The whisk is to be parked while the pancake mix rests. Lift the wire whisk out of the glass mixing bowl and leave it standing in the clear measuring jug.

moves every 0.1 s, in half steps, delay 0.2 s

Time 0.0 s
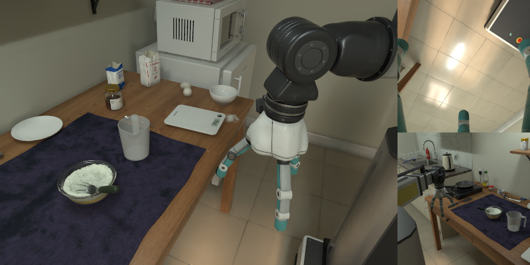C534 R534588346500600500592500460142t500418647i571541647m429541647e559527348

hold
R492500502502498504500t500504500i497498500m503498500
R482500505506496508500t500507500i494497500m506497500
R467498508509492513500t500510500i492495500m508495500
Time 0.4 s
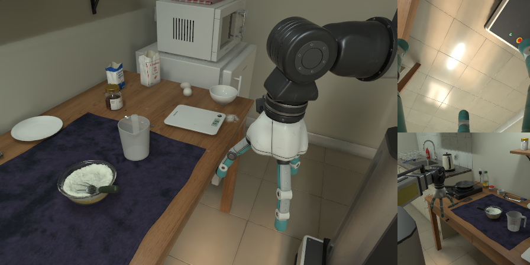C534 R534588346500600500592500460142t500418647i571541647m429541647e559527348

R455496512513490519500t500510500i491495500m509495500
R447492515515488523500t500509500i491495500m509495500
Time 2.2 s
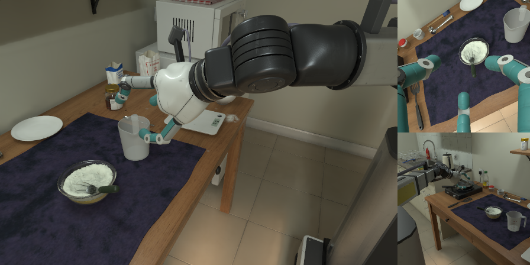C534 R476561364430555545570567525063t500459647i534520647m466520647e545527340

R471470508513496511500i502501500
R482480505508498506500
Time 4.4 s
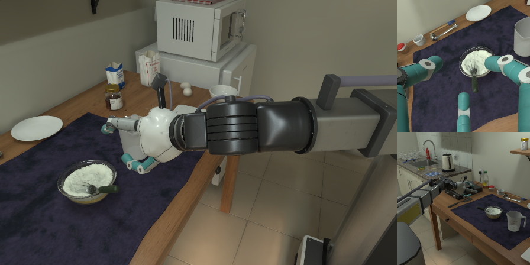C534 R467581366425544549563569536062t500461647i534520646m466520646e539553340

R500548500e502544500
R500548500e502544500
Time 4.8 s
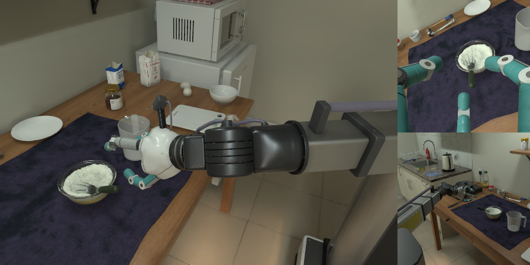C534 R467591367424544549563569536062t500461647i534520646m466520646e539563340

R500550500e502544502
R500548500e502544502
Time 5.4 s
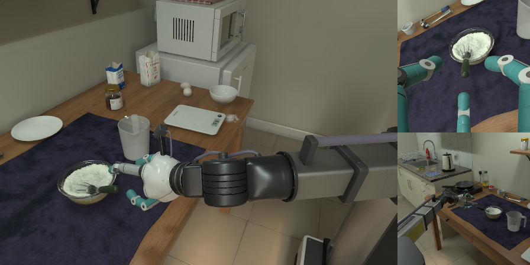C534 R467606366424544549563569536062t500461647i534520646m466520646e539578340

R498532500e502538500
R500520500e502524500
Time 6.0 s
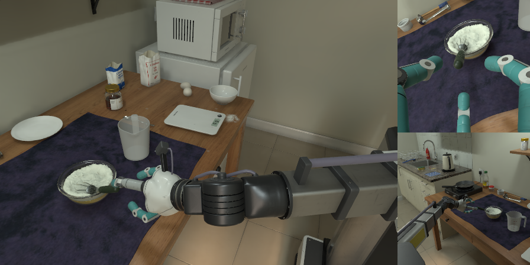C534 R467614366424542549562569537062t500461647i534520646m466520646e539588340

R486508501498500498500t500505499i497498500m503498500
R480512505496500494500t500508500i494496500m506496500
R476512507494500492500t500510500i491495500m509495500
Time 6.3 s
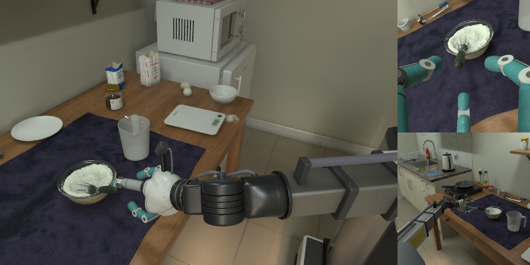C534 R467615366424542549562569537062t500461647i534520646m466520646e539589340

R471516508494500492500t500511500i490494500m510494500
R469518512494500492500t500501500i498499500m502499500
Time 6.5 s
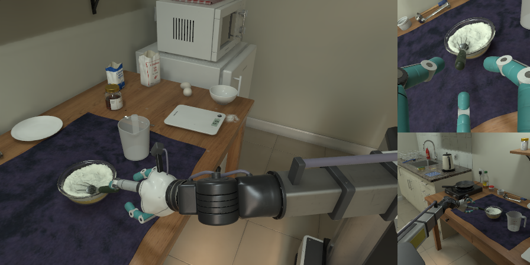C534 R465616367425544549563569536055t500465646i531518646m468518646e536589340

R467518514494500492500t500505499i494496498m506496498
R469518516494500492500t500501500i499499500m501499500
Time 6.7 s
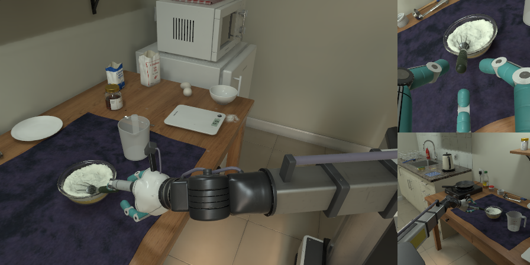C534 R462618368426548548565567534042t500472646i526515646m474515646e532588341

R473518515494500492500t500503500i497498500m503498500
R479514513496500492500t500499501i501501501m500500501
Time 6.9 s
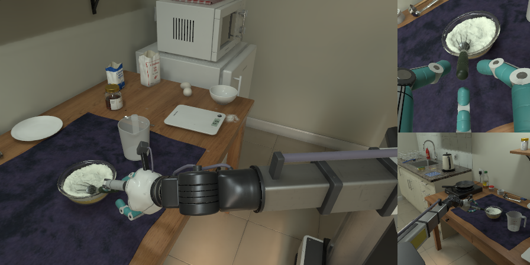C534 R458620369428551547568566533040t500473646i524514646m476514646e528588343

R483510509496500494500t500503499i495498499m504498499
R488508507t500501500i499500500m500500501
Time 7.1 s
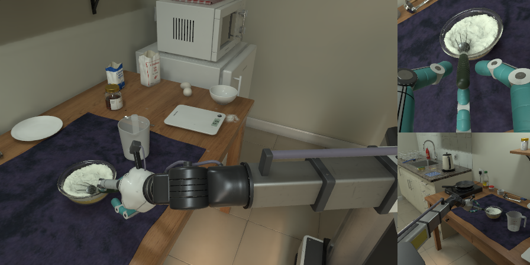C534 R455622371429554546570565531035t500475646i522513646m477513646e524588345

Ri499499500m501500500
Rt500504499i495497498m505497498
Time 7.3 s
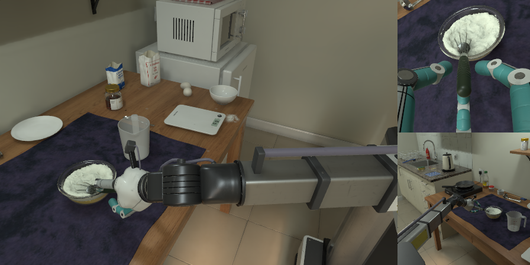C534 R453623372431556545571563531034t500475646i522513646m478513646e521588346

R502500500500500500500t500502500i499499500m502499500
R500500500t500504501i497498501m503498501
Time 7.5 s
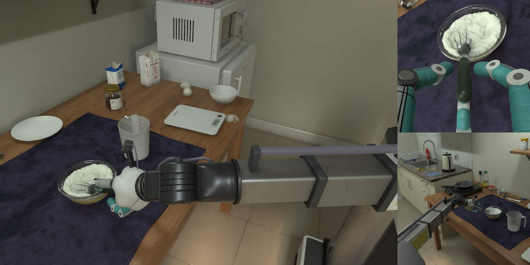C534 R453624373431557545572563530032t500476646i520512646m479512646e520588347

hold
Rt500504501i497498501m503498501
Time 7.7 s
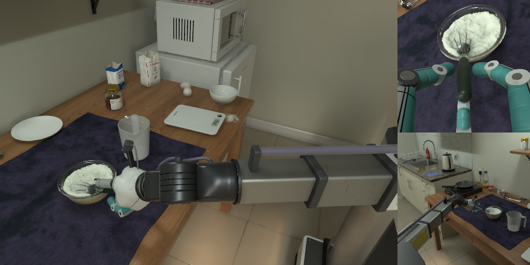C534 R453624373431557545572563530026t500479646i518510645m482511645e520588347

Rt500505500i496498500m504497500
Rt500506500i495497500m505497500
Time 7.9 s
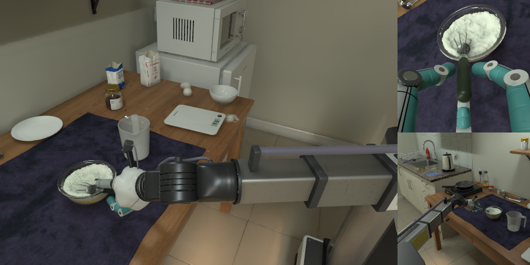C534 R453624373431557545572563530025t500480647i518510647m482511647e520588347

Rt500506500i495497500m505497500
Rt500506500i495497500m505497500
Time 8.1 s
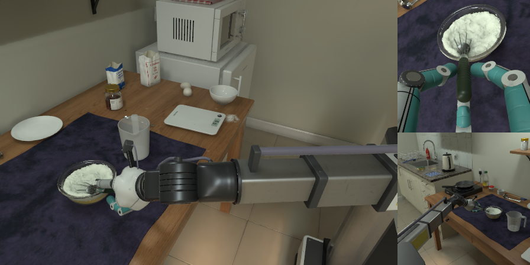C534 R453624373431557545572563530021t500483647i516509647m483509647e520588347

Rt500504498i495497497m505497497
Rt500507495i490494493m510494493
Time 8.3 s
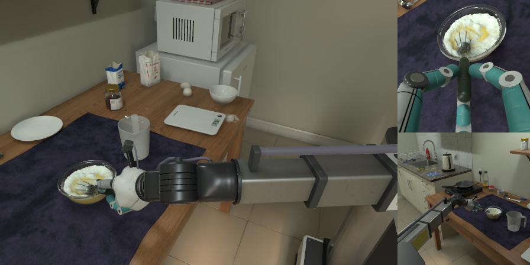C534 R453624373431557545572563530016t500485647i514508647m485508647e520588347

Rt500511493i485491490m515491490
Ri486492492m514492492
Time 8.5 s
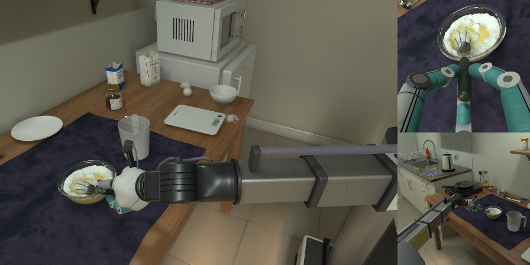C534 R453624373431557545572563530014t500486648i514508648m486508648e520588347

Ri487493493
Rt500510495
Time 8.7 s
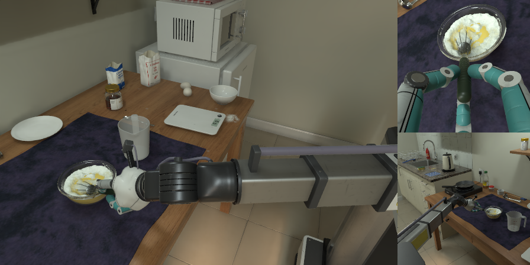C534 R453624373431557545572563530013t500486646i513507646m487507646e520588347

hold
hold
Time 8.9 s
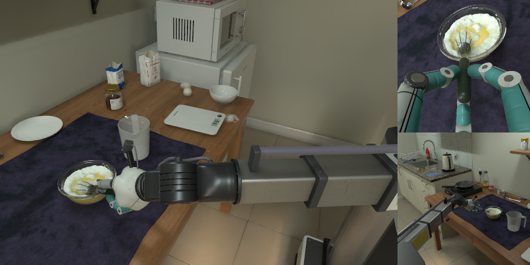C534 R453624373431557545572563530013t500487646i513507646m487507646e520588347

hold
hold
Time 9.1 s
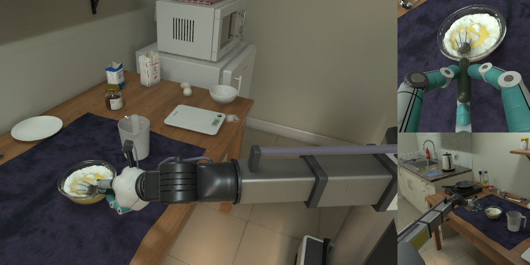C534 R453624373431557545572563530013t500487646i513507646m487507646e520588347

hold
hold
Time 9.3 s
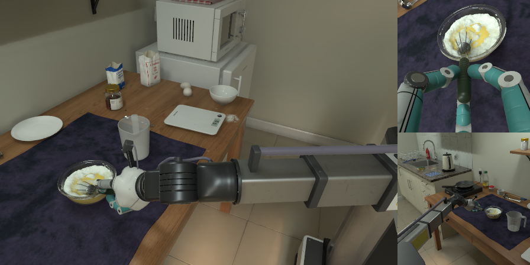C534 R453624373431557545572563530013t500487646i513507646m487507646e520588347

R500498500
R500488500e500488500
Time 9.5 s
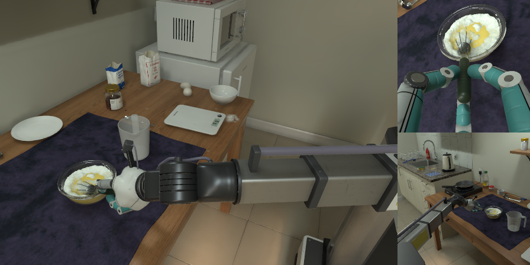C534 R453624373431557545572563530013t500487646i513507646m487507646e520588347

R500474500e500474500
R500462500e500462500
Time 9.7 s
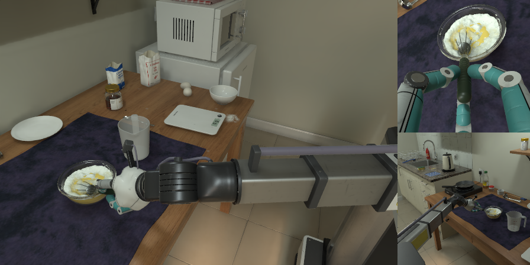C534 R453624373431557545571563530013t500487646i513507646m487507646e520588347

R500452500e502458500
R500442500e506456498
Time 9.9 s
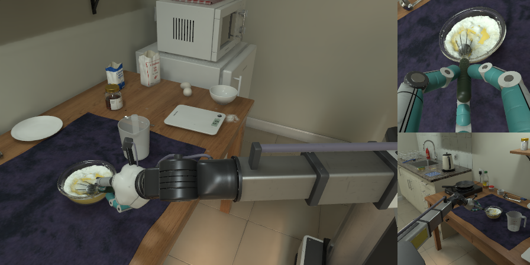C534 R453621373431557545572563530013t500487646i513507646m487507646e520586347

R502442500e506456498
R502448500e502456500
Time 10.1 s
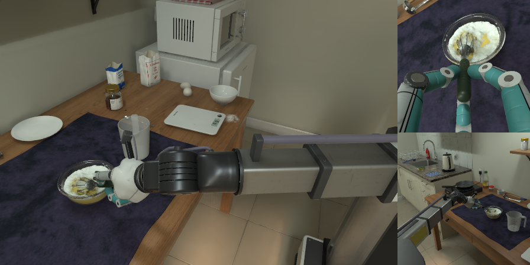C534 R453616373431557545571563530013t500487646i513507646m487507646e520581347

R500450500e500456500
R498450500e500456500
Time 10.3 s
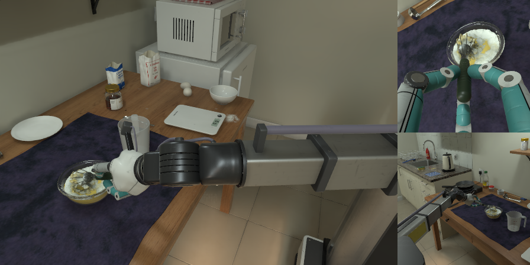C534 R453610373430556545571564531013t500487646i513507646m487507646e521576347

R500450500e500456500
R500448500e502456500
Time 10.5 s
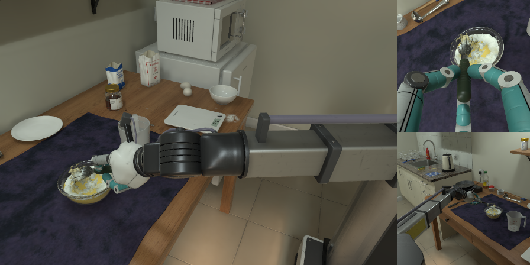C534 R453605373430556545571564531013t500487646i513507646m487507646e521571347

R500450500e502456500
R500450500e500456500
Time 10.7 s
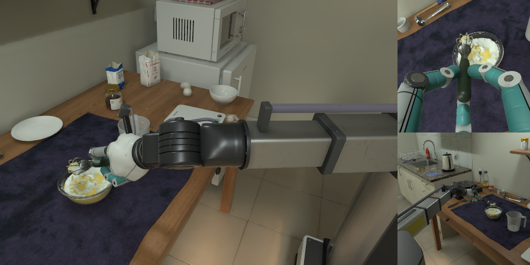C534 R453600373430556545571564531013t500487646i513507646m487507646e521566347

R500450500e502456500
R500452500e500456500
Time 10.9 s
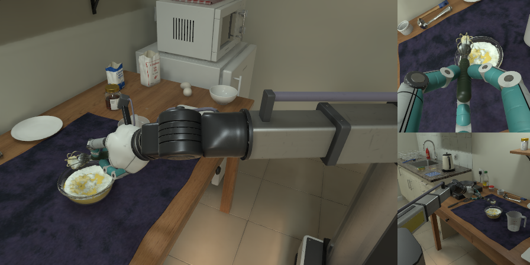C534 R453595373430556545571564531013t500487646i513507646m487507646e521561347

R500460500e498456502
R500472500e498466502
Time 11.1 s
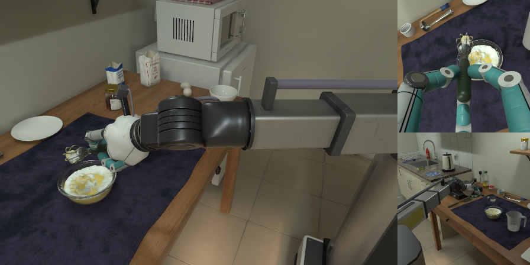C534 R453590373430556545571564531013t500487646i513507646m487507646e521556347

hold
hold
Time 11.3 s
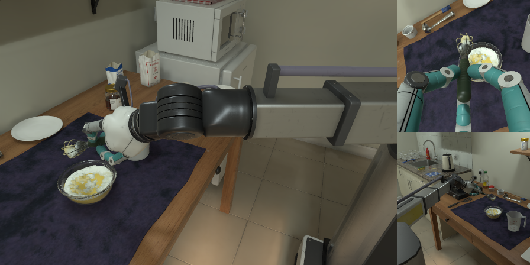C534 R453586373431557545571563530013t500487646i513507646m487507646e520551347

hold
hold
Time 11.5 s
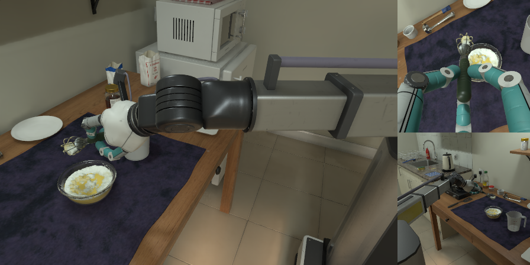C534 R453584373431557545572563530013t500487646i513507646m487507646e520549347

hold
hold
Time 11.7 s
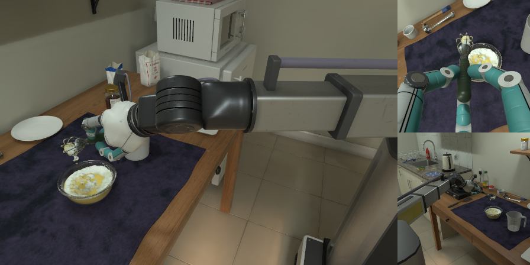C534 R453585373431557545572563530013t500487646i513507646m487507646e520549347

hold
hold
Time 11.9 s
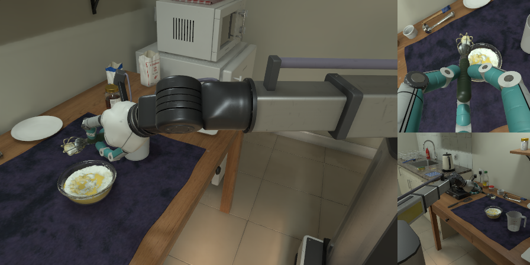C534 R453585373431557545572563530013t500487646i513507646m487507646e520550347

hold
hold
